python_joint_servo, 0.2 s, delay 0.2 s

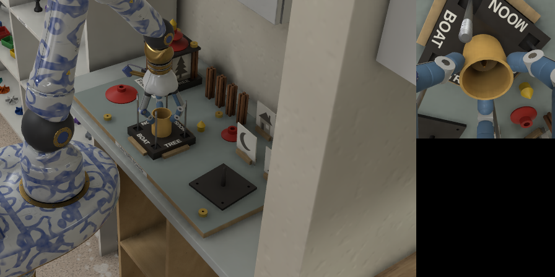R joints -10 11 2 129 2 36 7, 405 80 99, 7 4 -100, 100 7 7, 47, tips 0 -31 146, 27 16 146, -27 16 146. Torso joints 550. Base. Camera -397 -1144 1173, 49 62 -62, 81 -58 5
arm.servo_j([-0.179, 0.190, 0.036, 2.254, 0.027, 0.625, 0.125])
arm.gripper.move(0.047)
arm.move_thumb(0.000, -0.031, 0.146)
arm.move_index(0.027, 0.016, 0.146)
arm.move_middle(-0.027, 0.016, 0.146)
torso.move(0.550)
base.move(0.000, 0.000, 0.000)

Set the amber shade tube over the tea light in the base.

arm.servo_j([-0.179, 0.194, 0.036, 2.256, 0.027, 0.619, 0.124])
arm.gripper.move(0.055)
arm.move_thumb(0.000, -0.034, 0.146)
arm.move_index(0.030, 0.017, 0.146)
arm.move_middle(-0.030, 0.017, 0.146)
